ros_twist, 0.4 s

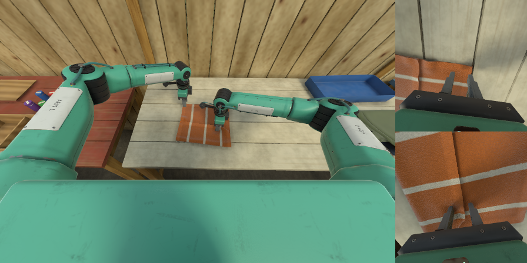R 548 -112 818, 0 -1 -100, 99 -11 0, 36. L 701 76 849, 0 0 -100, 100 -10 0, 32. Base. Head 0 58. Camera 125 0 1439, 53 0 -85, 0 -100 0

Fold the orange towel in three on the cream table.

right_twist: {linear: {x: -0.012, y: 0.002, z: -0.001}, angular: {x: 0.00, y: -0.01, z: 0.00}}
right_gripper: {position: 0.020}
left_twist: {linear: {x: 0.000, y: 0.000, z: 0.000}, angular: {x: 0.00, y: 0.00, z: 0.00}}
left_gripper: {position: 0.032}
cmd_vel: {linear: {x: 0.000, y: 0.000}, angular: {z: 0.000}}
head: {pan: 0.00, tilt: 0.00}
